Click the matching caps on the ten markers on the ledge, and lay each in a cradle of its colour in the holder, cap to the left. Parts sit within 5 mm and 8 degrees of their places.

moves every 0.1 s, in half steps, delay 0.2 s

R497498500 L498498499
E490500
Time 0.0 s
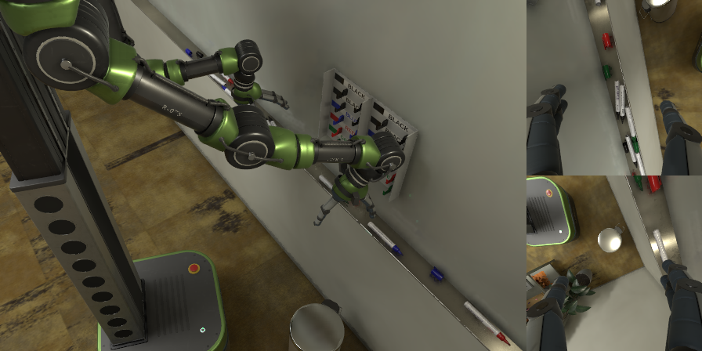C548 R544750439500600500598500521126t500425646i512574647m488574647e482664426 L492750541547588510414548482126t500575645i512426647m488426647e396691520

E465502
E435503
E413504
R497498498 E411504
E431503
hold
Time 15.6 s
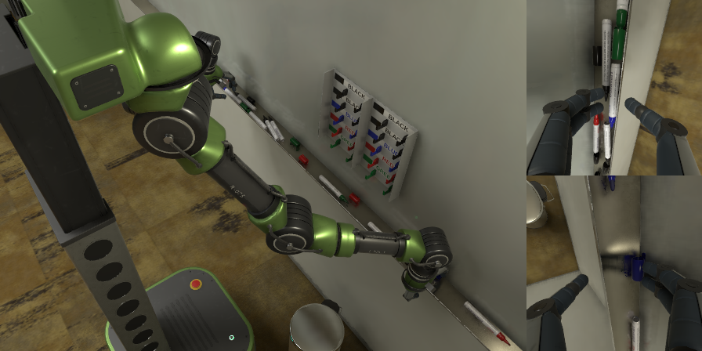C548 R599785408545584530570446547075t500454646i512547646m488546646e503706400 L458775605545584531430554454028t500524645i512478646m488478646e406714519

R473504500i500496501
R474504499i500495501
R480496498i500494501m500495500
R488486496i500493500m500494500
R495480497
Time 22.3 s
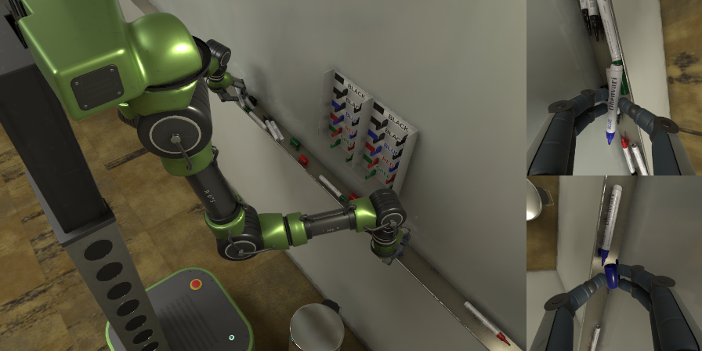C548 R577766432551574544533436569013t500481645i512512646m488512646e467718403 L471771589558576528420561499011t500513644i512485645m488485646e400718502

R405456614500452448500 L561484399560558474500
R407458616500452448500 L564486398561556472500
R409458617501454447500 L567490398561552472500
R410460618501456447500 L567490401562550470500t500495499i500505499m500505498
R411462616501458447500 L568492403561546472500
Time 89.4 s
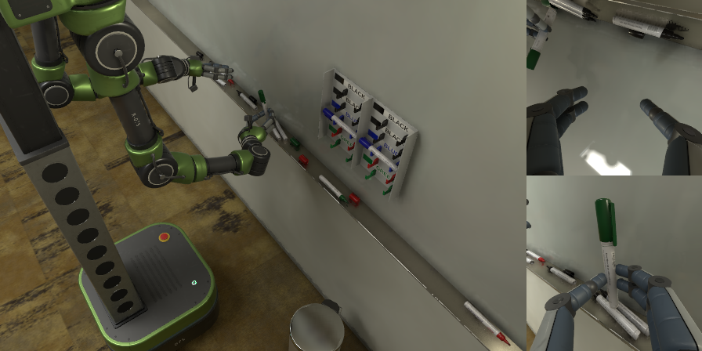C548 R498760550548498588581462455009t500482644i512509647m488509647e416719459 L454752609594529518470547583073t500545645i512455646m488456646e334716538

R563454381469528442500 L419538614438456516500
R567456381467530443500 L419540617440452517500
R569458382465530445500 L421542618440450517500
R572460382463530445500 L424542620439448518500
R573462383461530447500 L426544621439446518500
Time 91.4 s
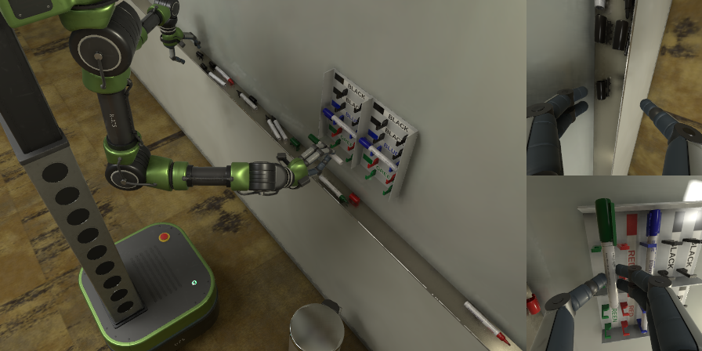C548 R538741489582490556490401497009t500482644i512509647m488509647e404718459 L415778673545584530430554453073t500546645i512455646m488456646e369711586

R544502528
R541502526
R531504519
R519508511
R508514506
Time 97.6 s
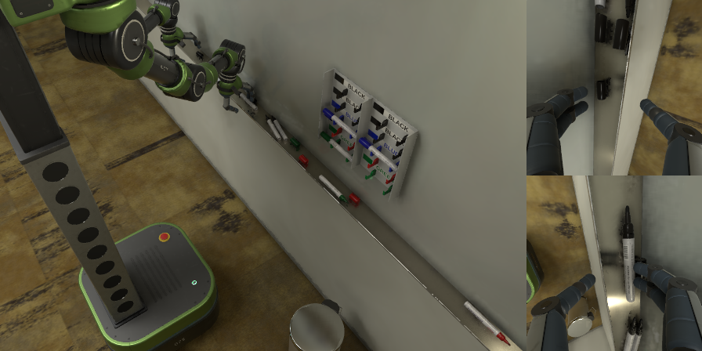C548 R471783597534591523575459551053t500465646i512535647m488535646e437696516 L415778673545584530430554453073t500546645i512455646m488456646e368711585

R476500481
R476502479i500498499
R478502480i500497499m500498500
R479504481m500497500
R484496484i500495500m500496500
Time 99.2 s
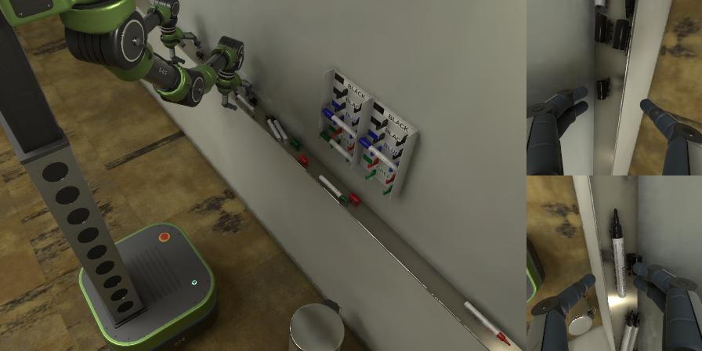C548 R470779596534591523575459551052t500465646i512534646m488534646e435698513 L415778673545584530430554453073t500546645i512455646m488456646e368711585

Rt500501500i500499500m500499500 L515518510
Rt500505499i500496500m500496500 L528536519499500502500
R499500497499500502500t500501500i500499500m500499500 L530544520
Rt500504500i500497500m500497500 L521538512
Rt500500501i500499500m500499500 L509532504
R499498497t500503500i500497500m500497500 L503526499t500495500i500505500m500504500
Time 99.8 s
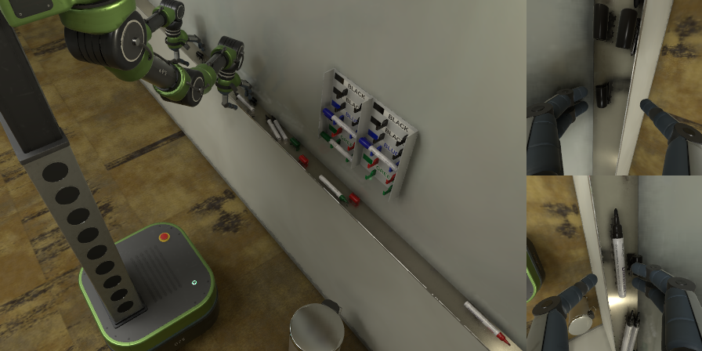C548 R470780596534591522576460551047t500468645i512532646m488532647e436698514 L419785676544585530430553453073t500546645i512456646m488456646e372707591

R499498497499500502500t500499500i500499500m500499500 L499514497499500502500i500505500m500505500
R500500500t500500499 L498500496498500503500t500495500i500505500m500505500
R502510501t500499500 L497492498498500506500t500495500i500505500m500505500
R504520501499500502500 L497490498498500506500t500495500i500505500m500505500
R503526499 L496490495495500507500t500495500i500505500m500505500
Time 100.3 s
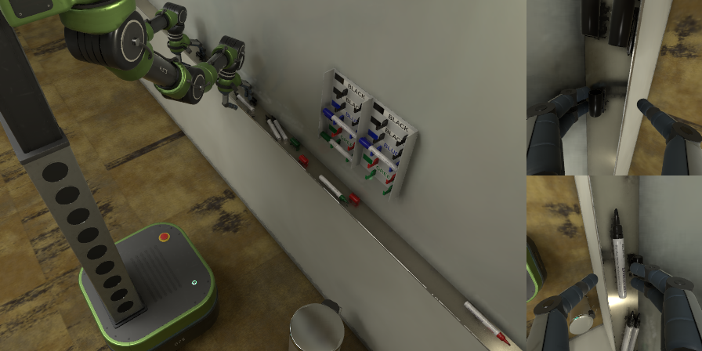C548 R471781596533592522576461551045t500468645i512530647m488530647e436697515 L419787676543586529429551452060t500539645i512462646m488462647e373706593

R503526499t500504500i500496500m500496500 L496488495495500507500t500495500i500505500m500505500
R499520497t500505500i500495500m500495500 L496488495t500495500i500505500m500505500
R499510494t500505500i500495500m500495500 L496490495497500505500t500495500i500505500m500505500
Rt500505500i500495500m500495500 L496490495497500505500t500495500i500505500m500505500
R496498492t500505500i500495500m500495500 L496492495495500507500t500495500i500505500m500505500
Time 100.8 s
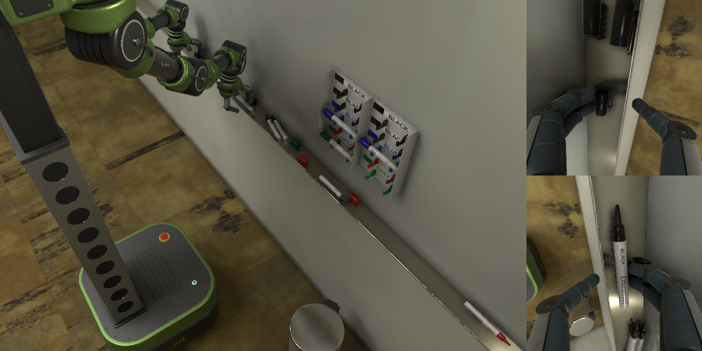C548 R471785597532592521576461552037t500472645i512526646m488526647e438693519 L419786676539588527427548451047t500533645i512468646m488468647e374706594

Rt500505500i500495500m500495500 L496492495495500507500t500495500i500505500m500505500
R495498494t500505500i500495500m500495500 L496492495t500495500i500505500m500505500
R496498495t500505500i500495500m500494500 L496492495497500505500t500495500i500505500m500505500
R498498496t500505500i500494500 L498494496497500505500t500495500i500505500m500505500
Rt500499500i500494500m500494500 L499494497495500507500t500495500i500505500m500505500
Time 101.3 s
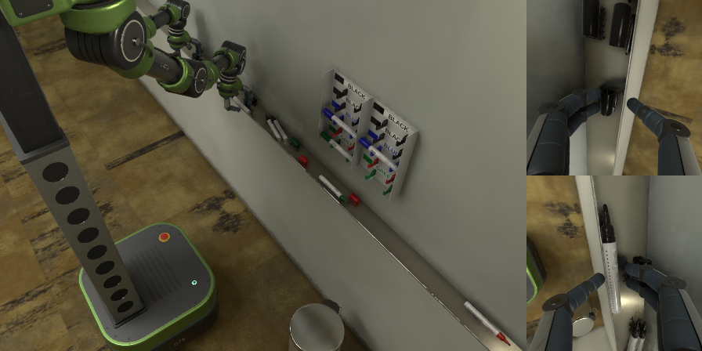C548 R471785596533592522576461552027t500479646i512523647m488523647e437694518 L418785675536590524425543450033t500525645i512475646m488475647e375705595

Ri500493499m500493499 L499494497t500495500i500505500m500505500
R498500496t500500499i500492499m500493499 L499494497498500503500t500501500i500505500m500505500
Rm500493499 Lt500501500i500505500m500505500
R496500492t500501500i500493499m500493499 L498496496i500505500m500505500
Ri500493499m500493499 Li500505500m500505500
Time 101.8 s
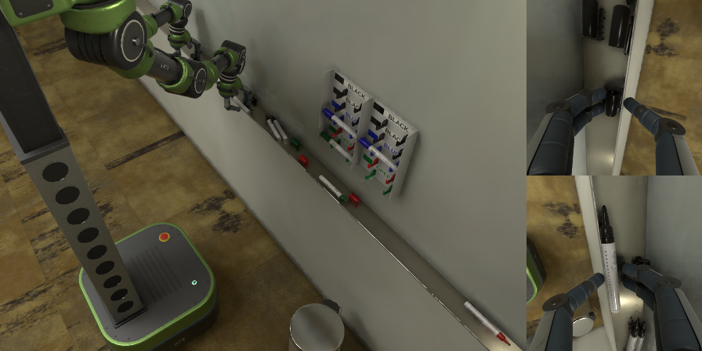C548 R471784597533592522576460551024t500478646i512519647m488518647e437694518 L418784675533592522424540449024t500524646i512483647m488483647e376703596

R496498492i500493499m500493499 L496496495i500500499m500502500
R497496493i500493499m500493499 L498492496t500496499i500502499m500502499
R496492492i500493499 L496488495t500492498i500505498m500505498
R496490495i500494500m500494500 L496486495t500490497i500507498m500507497
R496486495t500502499i500499499m500499499 L498484496i500507498
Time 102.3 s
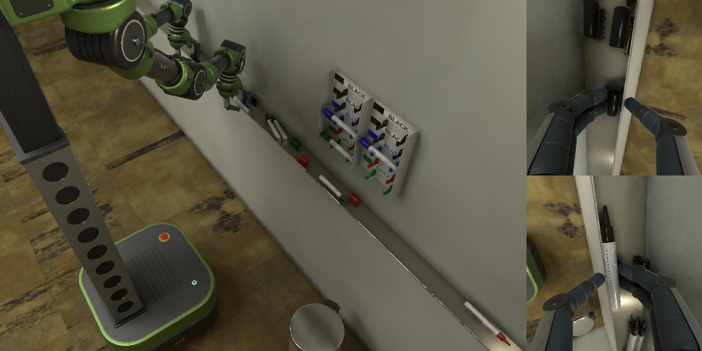C548 R470784596533592522576461552017t500478646i512512647m488512647e437695517 L417783675533592522424539449020t500521645i512484646m488484647e376704596

R498484496t500505498i500496498m500496498 L499484497i500508498m500508498
R499482497501500498500t500508497i500494497m500494497 L501482498501500498500
R501480498503500495500t500509497i500493497m500493497 L504478501503500495500t500493498i500504499m500504499
R503476499507500490500t500507498 L504474501507500490500i500504499m500504499
R503472499509500487500 L502472501511500488500
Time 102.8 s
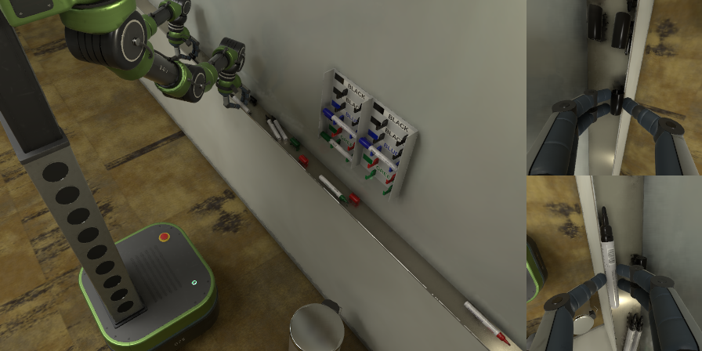C548 R470781596533592522576460551011t500482644i512510646m488510646e436697515 L417780675534592522424540449014t500519645i512488646m488488646e375705595

R501478498508500488500 L501478498510500490500
L499486497i500505498m500505498
hold
hold
hold
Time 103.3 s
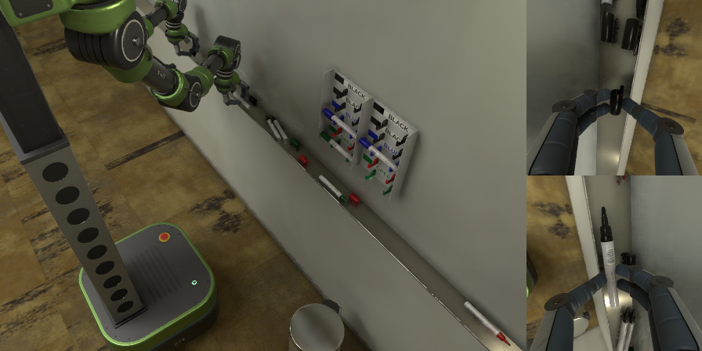C548 R471777596539588526573453550011t500482644i512510646m488510646e434701511 L418776675539588527427547451013t500518644i512488646m488488646e373707591

R499498497
hold
L499496494
hold
L501496496
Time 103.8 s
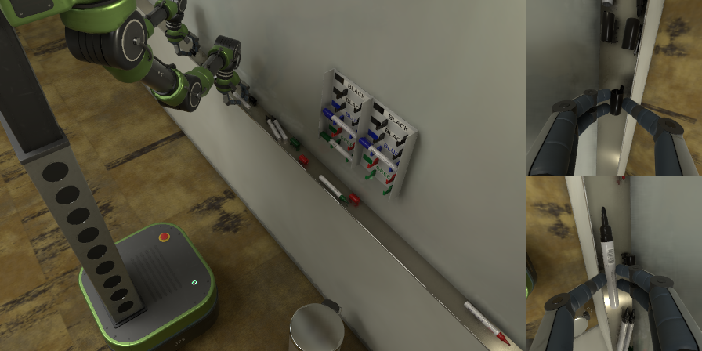C548 R471777596539588526573453550011t500482644i512510646m488510646e433701511 L418777675539588527427547451013t500518645i512488646m488488646e373707591

hold
hold
R501482488515506493500 L517476465512518494500
R501468477530514489500 L533456431525536488500
R503462463546522486500 L549442393539552483500
R505462457556524485500 L556436376548560480500
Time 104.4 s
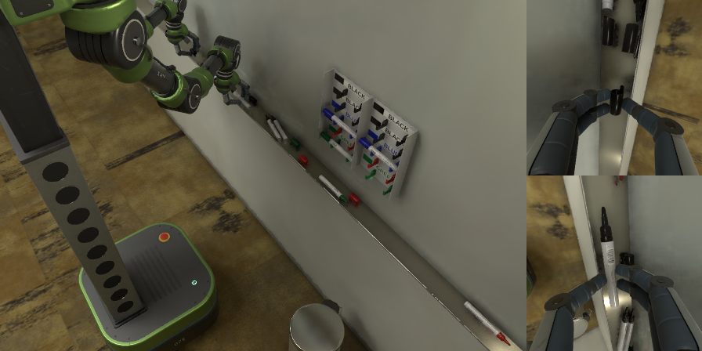C548 R471776596542586530573448545011t500482644i512510646m488510646e432705505 L420774672543586528425551459013t500518645i512488646m488488646e371710585

R508470457564524488500 L563440371552562478500
R511474459568520493500 L566444373555562477500
R514480461570516500500 L569450375556560478500
R516482463571514506500 L571452376556558478500
R518484464571510510500 L574452376559556478500
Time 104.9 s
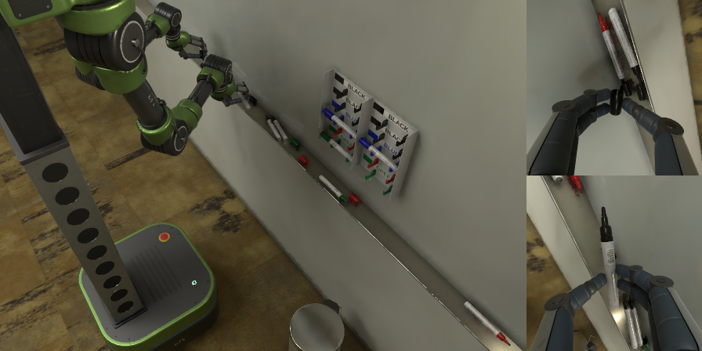C548 R473769588554563555573432506011t500482644i512510646m488510646e423716478 L434762646568566531428567514013t500518645i512488646m488488646e358719556

R519486465571508513500 L575452374559554478500
R523490467570504519500 L576454375560550476500
R526494469569500523500 L580456378560548476500i500506498
R529496472566496528500 L582460381560546476500
R533498474564494530500 L583462383560544476500
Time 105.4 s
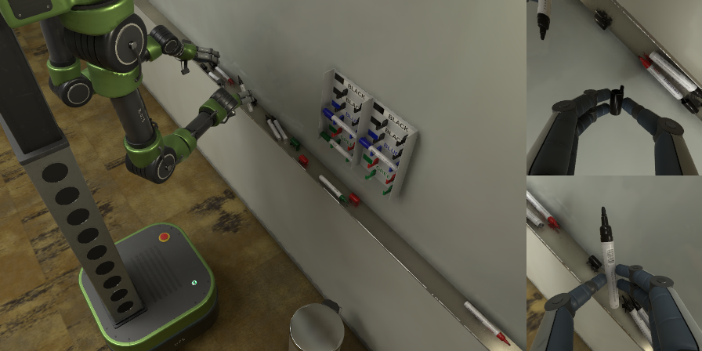C548 R477766582552535578580447471011t500482644i512510646m488510646e417719462 L450751620587542525453559566013t500518645i512488646m488488646e342718541

R533500477562490533500 L585464381560540473500
R534500479560488536500 L587464380560538473500
R531502483554488535500 L588468383558534472500
R527508485543488530500 L587472388557532474500
R521518490531490522500 L581482400549526475500
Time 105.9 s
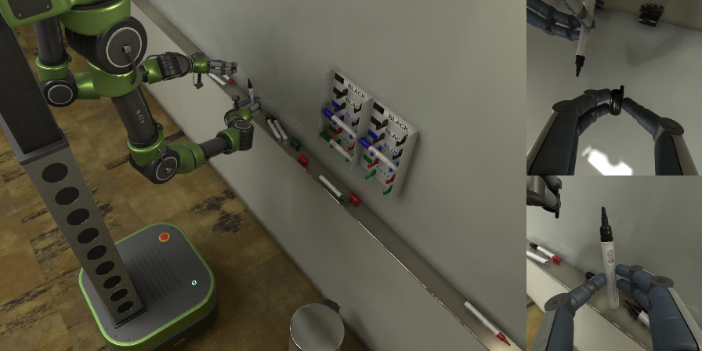C548 R484766577540508591591487461011t500482644i512510646m488510646e422718466 L470743593598515510487525596013t500518645i512488646m488488646e336717544

R516526494520494514500 L575492416542522478500
R508534498512496508500 L561508440531516483500
R503538499 L547520460521510488500
R500528500 L530520477512506494500
R498516499 L515510489505502496500
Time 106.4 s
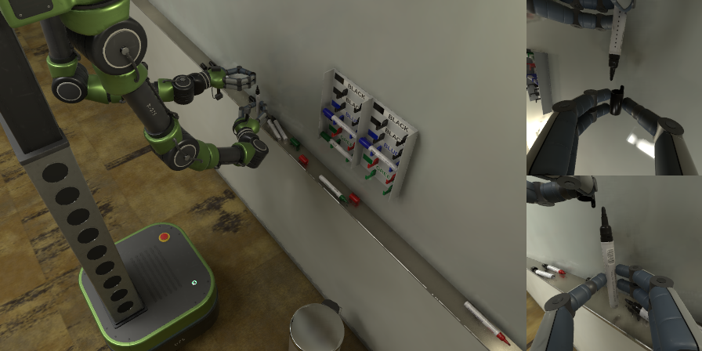C548 R487772576536499593593500464011t500482644i512510646m488510646e434715475 L483743579600501499501502600013t500518645i512488646m488488646e345719549

hold
hold
hold
hold
hold
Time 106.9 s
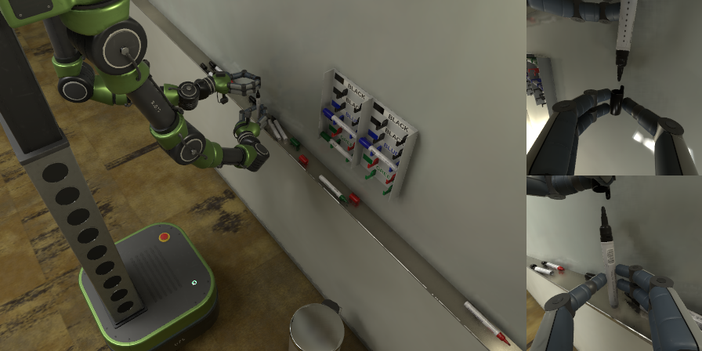C548 R487774576536499593593500464011t500482644i512510646m488510646e436715477 L485744577600500498502500600013t500518645i512488646m488488646e347719549

hold
L497500501
L496500502
hold
hold
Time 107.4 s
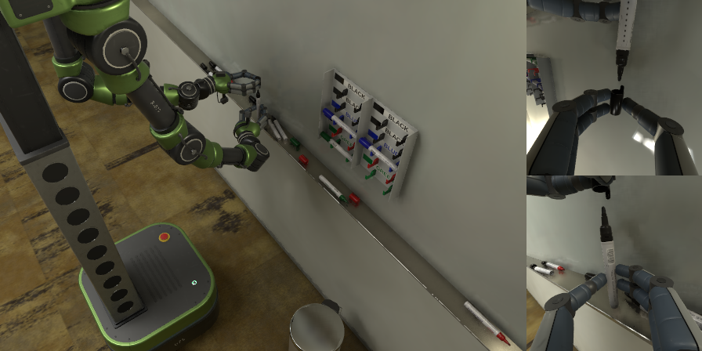C548 R487774576536499593593500464011t500482644i512510646m488510646e436715477 L485744578600500498502500600013t500518645i512488646m488488646e347719549

hold
R499500497497500498500 L501512498
R501500498495500497500 L503526499
L501534498
R501500498 L500536500499500502500
R499500497 L498534499i500507497m500504499
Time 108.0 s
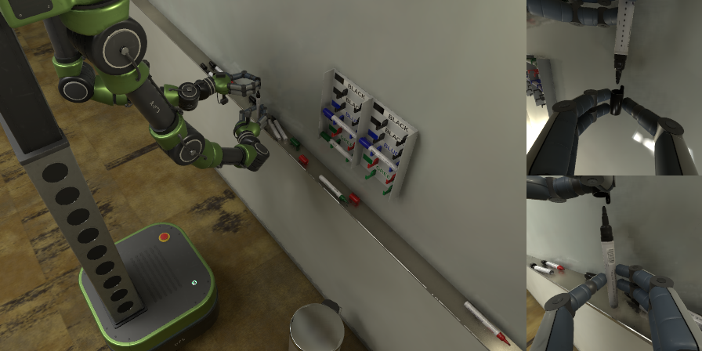C548 R487774576536501593593498464011t500482644i512510646m488510646e435715476 L485748578600499498502500600013t500518645i512488646m488488646e349719549

L498532499
L498526499
L498522499
hold
hold
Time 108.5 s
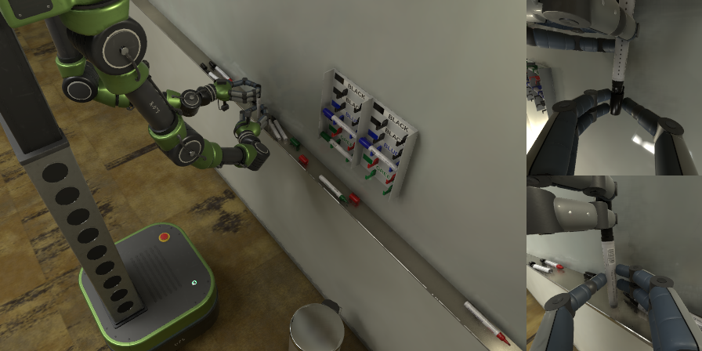C548 R487774576536501593593498464011t500482644i512510646m488510646e435715476 L485754578600500498502500600013t500518645i512488646m488487646e351719550

hold
hold
Rt500509497i500494498m500494498 Lt500495499i500505498m500504499
Rt500515494i500489496m500490496 Lt500498500i500502500m500501500
Rt500517493i500487495m500488495 Lt500501500i500499500m500499500
Ri500487494m500487495 Lt500502500i500498500m500498500
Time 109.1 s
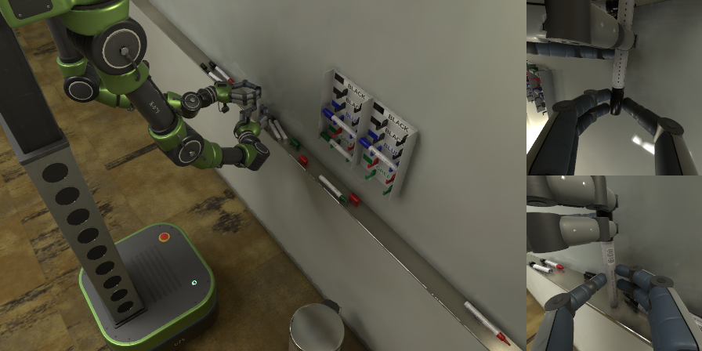C548 R487774576536501593593497464010t500482644i512510646m488510646e435715476 L485755578600500498502501600014t500519645i512488646m488487646e351719550

Lt500503500i500497500m500496500
hold
Li500498500
Lt500499500i500495500m500495500
Lt500499500
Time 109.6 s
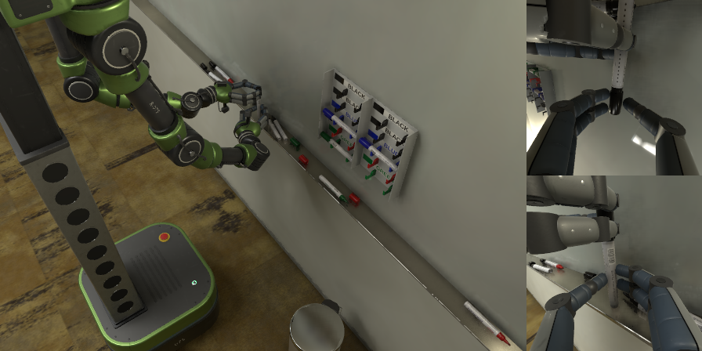C548 R487774576536501593593498464009t500483644i512509646m488509646e435715476 L485755578600500498502500600021t500522645i512485646m488483647e351719550

Lt500500501i500496500
Lt500501500
L500496500
L500490500
L500472500
L498458499
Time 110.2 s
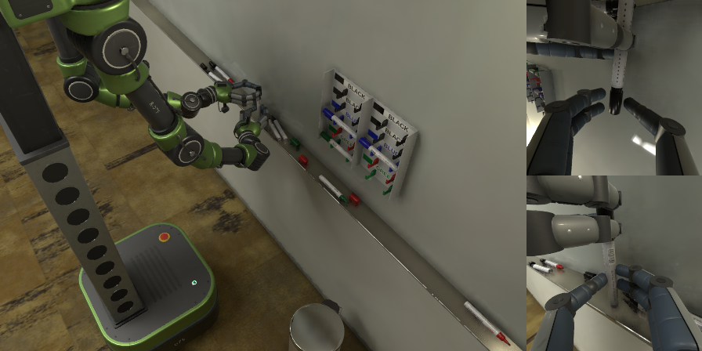C548 R487774576536501593593498464009t500483644i512509646m488509646e435715476 L485755578600500498502500600025t500522645i512480646m488479647e351719550

L498448499
L498450503
L499464523
L499482543501500498500
L500496542
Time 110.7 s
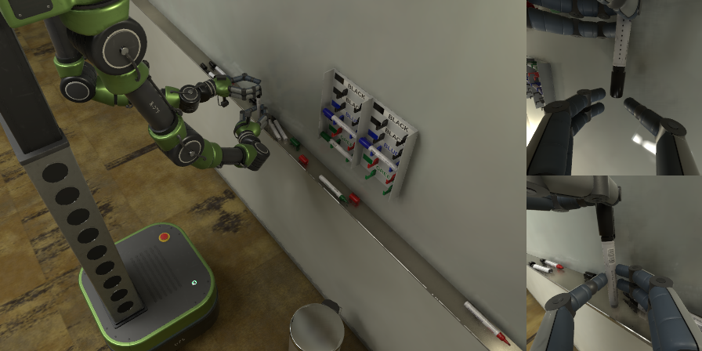C548 R487774576536501593593498464009t500483644i512509646m488509646e435715476 L485746579600501498502501600026t500522645i512480646m488479647e348719549

L500506524
L500512507
L498518499
L498520499
L498524499i500499500
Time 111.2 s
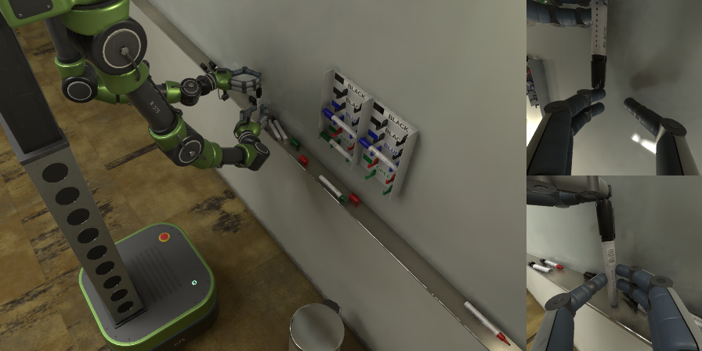C548 R487774576536501593593498464009t500483644i512509646m488509646e435715476 L486747584600500498502500600026t500522645i512480646m488479647e350719549

L498530499
R498500499501500498500 L497534498
L495534497i500501501
hold
R498500499500500500500
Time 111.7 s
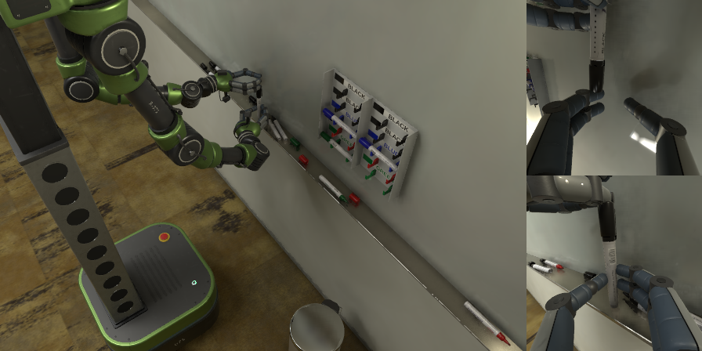C548 R487774576536501593593497464009t500483644i512510646m488509646e436715476 L486748584600497498502502600027t500522645i512478646m488479647e352719549

Li500502500
Rt500515494i500485494m500486494
Li500503500
L488520496t500504500i500498500m500495500
L475500497i500497500
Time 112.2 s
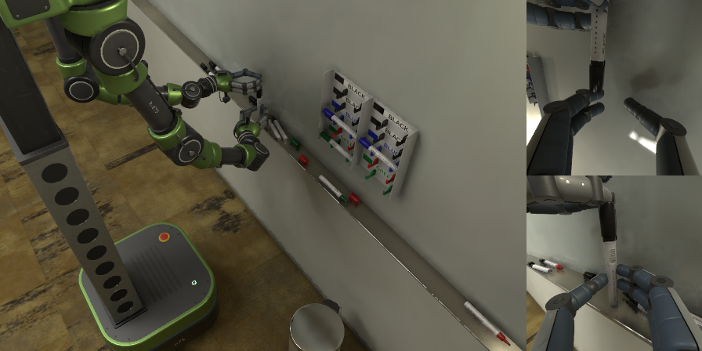C548 R487774576536500593593497464009t500484644i512510646m488510646e436715476 L486748584600497498502503600027t500522645i512478647m488479647e352719549

R500498500 L458486500504500508500m500496500
R500496500 L444480507500498507500i500497499
R502486497499502497500 L434482518492496509500
R505470486497502493500 L431490526484492513500i500499500
R510450468496506485500 L432500536474488516500
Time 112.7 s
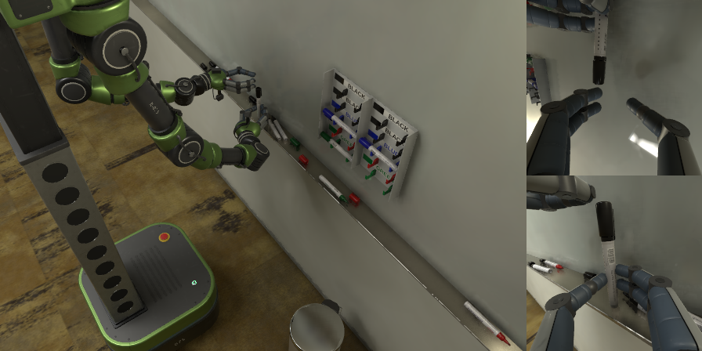C548 R487773576536501593593497464009t500483644i512509646m488509646e434715475 L477746587600503500500505600034t500526645i512474646m488475647e342718547

R519432448493510475500 L437506546466482521500
R529420426489514466500 L440510556459478520500i500501500
R539414408485518458500 L441516561452474523500
R547412394481520453500 L436524568445472523500
R550410389479522449500 L433528573441468522500
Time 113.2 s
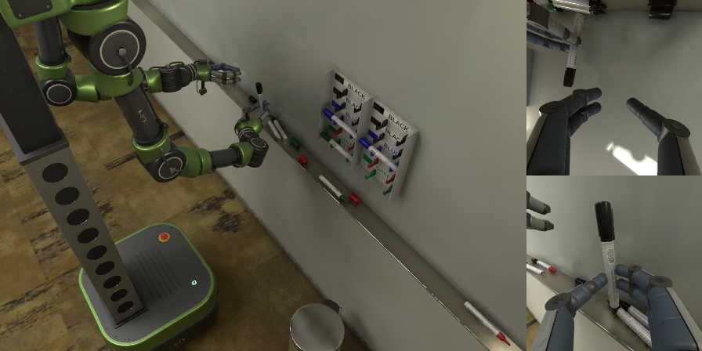C548 R492760565543500590588478458009t500483644i512509646m488509646e420719462 L465748597598517510486527595034t500526645i512474647m488475647e334717542

R553410388478524448500 L431530579439462518500
R556412388476524450500 L430532583437458517500
R557414389475526449500 L434534585438456516500
R560414388472526449500 L435536587438454516500
R562416389469526450500 L438536586440452517500
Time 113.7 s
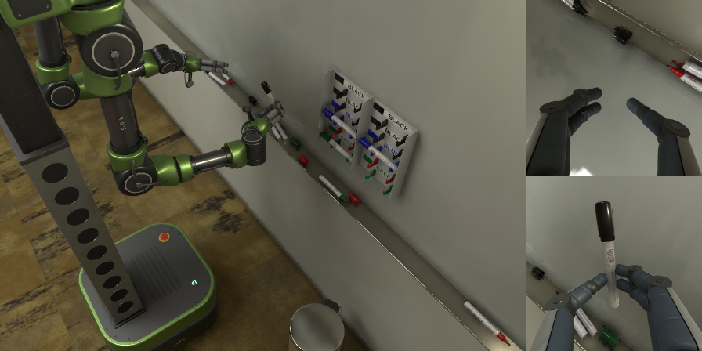C548 R503742541556497583567442453009t500483644i512509646m488509646e405718454 L451754614590538523457559568034t500526645i512475647m488475647e338717539

R563418388468526451500 L441538586441450518500
R564420389467526453500 L444538585443448519500
R566422390464528453500 L447540587444448517500
R571422391461528454500 L450540587446446519500
R573424390460528453500 L453542586447444517500
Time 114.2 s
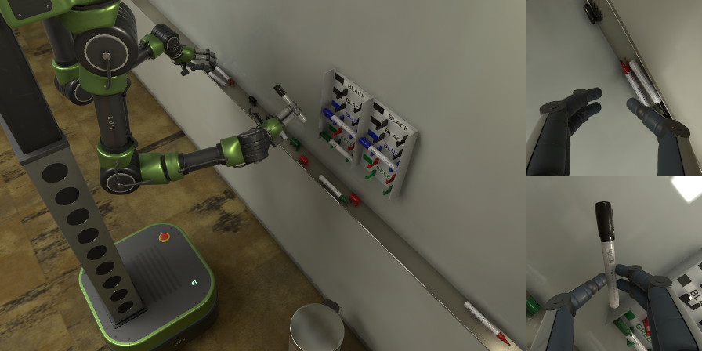C548 R518724515570494571530412463009t500483644i512509646m488509646e399718456 L438764635571562532432572514034t500526645i512475647m488475647e351719548

R575428394460528456500 L455540583450444519500
R572432399460528460500 L458540578454446517500
R566440412463526465500 L463534567461454514500
R557450425469522471500 L470528554470462511500
R540464445478516480500 L479518537480472508500
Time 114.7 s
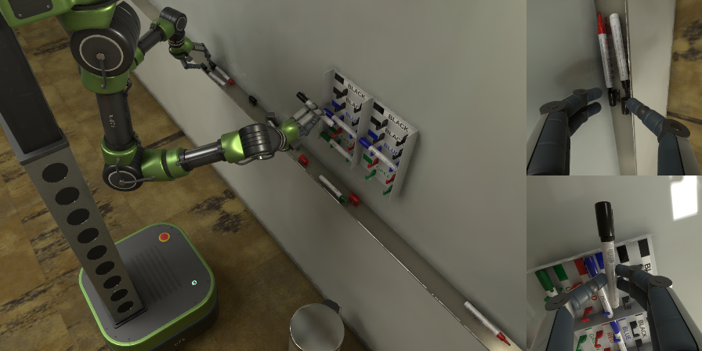C548 R532711495579491560500401486009t500483644i512509646m488509646e403718458 L429773650552579532428561467034t500526645i512475647m488475647e365717567

R523480467
L495502507
R501498496498502499500
hold
hold
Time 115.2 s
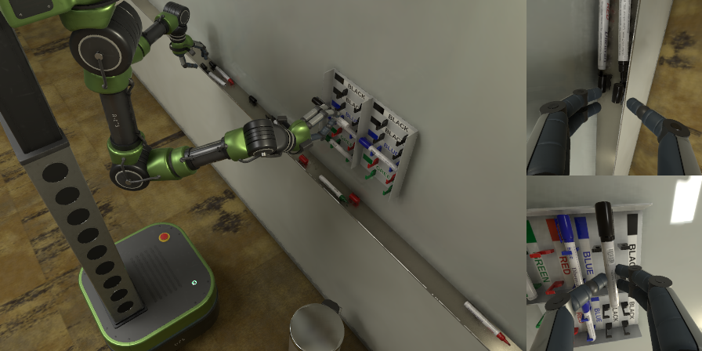C548 R537706488583490555490401497009t500483644i512509646m488509646e406719459 L427775655545584531430555453034t500526645i512475647m488475647e368715573

R516500511503500499500
R536502522506500502500
R547502530
R546502529
R534504521
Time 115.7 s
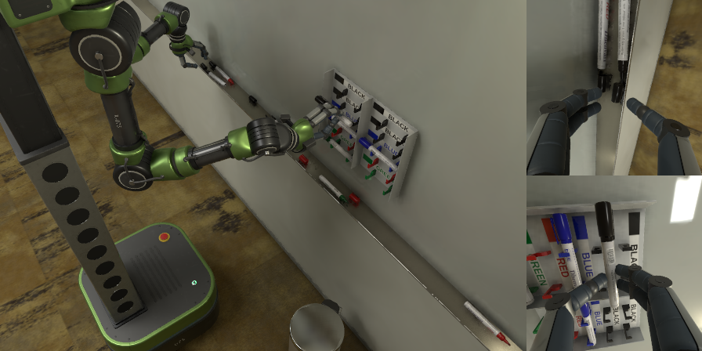C548 R543707492583489555491401495009t500483644i512509646m488509646e411719458 L427775655545584531430555454034t500526645i512475647m488475647e368715573

R520508514
R508512506
R502516501t500512495i500490495m500490495
R500512500t500504499i500497499m500496499
R498508499t500499500i500501500m500501500 L498498499
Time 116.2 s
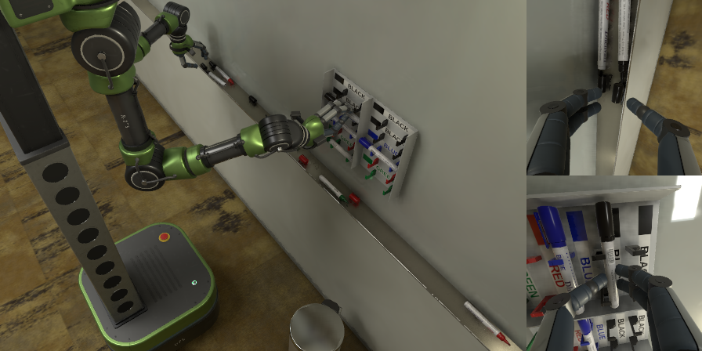C548 R547709494583489555491401494009t500483644i512509646m488509646e415719458 L427775655545584531430555454034t500526645i512475647m488475647e368715573

Rt500498500i500502500m500502500
Rt500497500i500503500m500503500
Rt500496500i500504500m500504500
Rt500495501i500509500m500509500
hold
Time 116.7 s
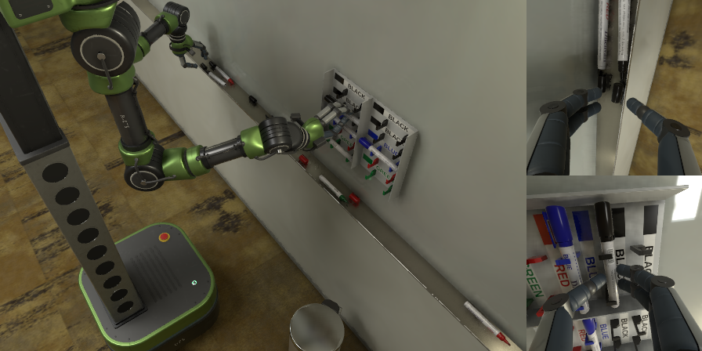C548 R547710494583489555491401495016t500479644i512513647m488513647e415719458 L427775655545584531430555454034t500526645i512475647m488475647e368715573

Rt500499501
Rt500503500
Rt500503500
hold
R497498498
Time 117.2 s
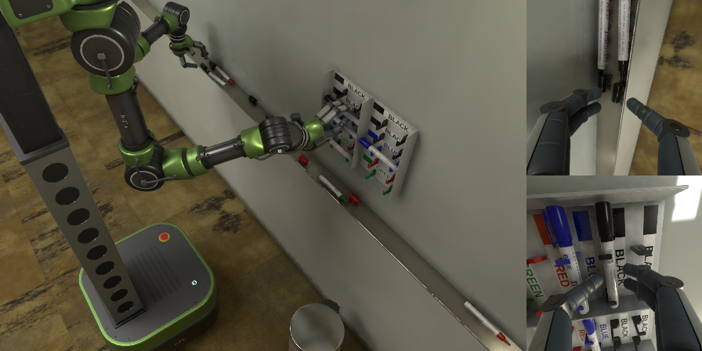C548 R547710494583489555491401494025t500479645i512520647m488520647e415719458 L427775655545584531430555454034t500526645i512475647m488475647e368715573

hold
hold
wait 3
R487500491
R472500481
R452498467
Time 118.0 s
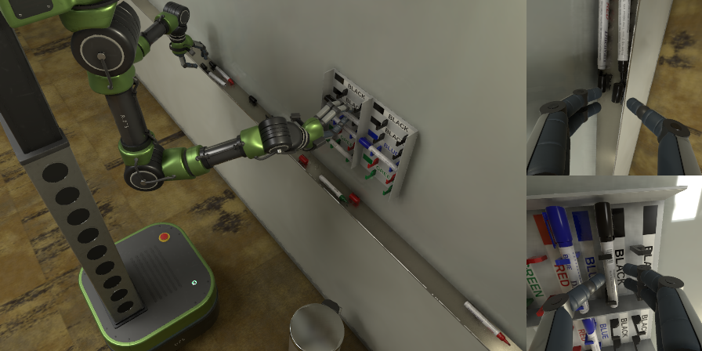C548 R546710494583489555491401495025t500479645i512520647m488520647e415719458 L427775655545584531430555454034t500526645i512475647m488475647e368715573

R439500465499500502500t500496500i500504500m500504500
R428522499491500513500t500491500i500509500m500509500
R421548540483498525500
R419568578477498533500
R420578591475500536500
